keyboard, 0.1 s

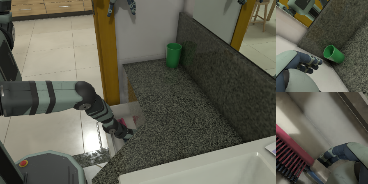R -30 865 677, -1 100 5, 95 0 30, 36, tips 12 15 104, 20 63 105, 5 64 105, -8 34 55. L -64 282 843, 0 100 0, -96 0 -27, 81, tips 13 10 103, 18 -89 104, 3 -89 105, -11 -90 102. Camera 1362, 0 63 78, 100 0 0

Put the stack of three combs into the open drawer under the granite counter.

R> r4
